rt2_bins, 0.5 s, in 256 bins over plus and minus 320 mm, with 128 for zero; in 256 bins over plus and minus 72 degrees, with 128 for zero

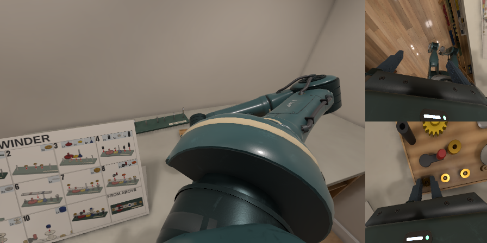R 207 -497 29, 18 -27 -95, -85 -53 -1, 21. L 306 294 338, 0 0 -100, 0 -100 0, 110. Base. Head -66 34. Camera 66 -80 492, 34 -75 -56, -91 -41 0

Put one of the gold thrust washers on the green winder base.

0 143 123 144 128 128 128 231 128 128 128 128 128 128 0 128 128 128 128 128
